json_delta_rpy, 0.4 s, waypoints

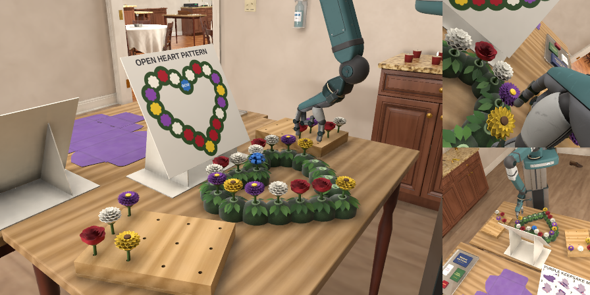R 334 -216 111, 0 0 -100, 76 -65 0, 40, tips 15 9 125, 15 84 126, 7 44 68. Camera 490 875 506, 9 -92 -38, -100 -9 -1

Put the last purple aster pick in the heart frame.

{"arm": {"position": {"x": -12.9, "y": -72.2, "z": 26.2}, "rotation": {"roll": -0.1, "pitch": 0.3, "yaw": -9.3}, "grip": 0.44, "thumb": {"thumb_x": 0.1, "thumb_y": -2.3, "thumb_z": -0.1}, "index": {"index_x": 0.0, "index_y": 2.6, "index_z": -1.1}, "middle": {"middle_x": -1.0, "middle_y": 0.0, "middle_z": 5.8}}}
